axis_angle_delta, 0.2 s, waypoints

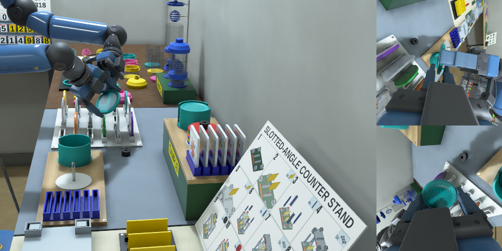R 506 -138 154, 55 44 -71, -56 -44 -71, 84. L 504 -96 168, -17 -77 -61, -56 -44 71, 22. Base. Camera 463 -1539 630, 19 91 -37, 98 -19 5

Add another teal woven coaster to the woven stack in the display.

right position: -0.7 -1.0 -0.7; rotation: -0.15 0.77 -0.62 3.2; gripper: 7.4
left position: -0.4 3.4 0.7; rotation: 0.27 -0.77 -0.58 4.3
base: 0.0 0.0 0.0
